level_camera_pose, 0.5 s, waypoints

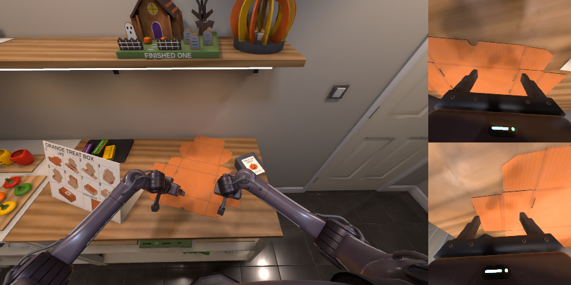R 67 731 358, 8 95 31, -97 0 26, 89. L -201 730 374, 8 95 31, -97 0 26, 98. Base. Head -7 46. Camera 784, 0 72 69, 100 0 0
R517683339508595531403500526089 L450683343508595531403500526098 B500500500 E500500

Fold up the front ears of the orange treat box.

R522692338506597525403500523056 L455692340506597525403500523056
